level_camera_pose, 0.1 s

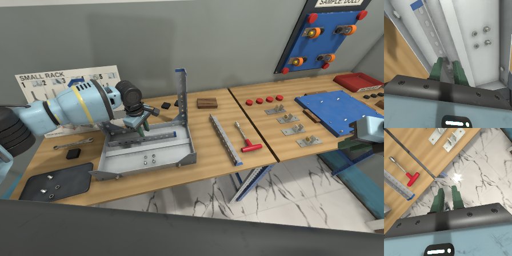R 450 339 228, 12 94 32, 94 0 -34, 19. L -218 498 415, 1 100 0, -40 0 -92, 27. Base. Head 5 49. Camera 576, 0 75 66, 100 0 0
R612585307512594532594500466019 L446624354501600500460500408027 B500500500 E500500

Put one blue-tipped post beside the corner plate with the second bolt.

L449623354501600500437501422027
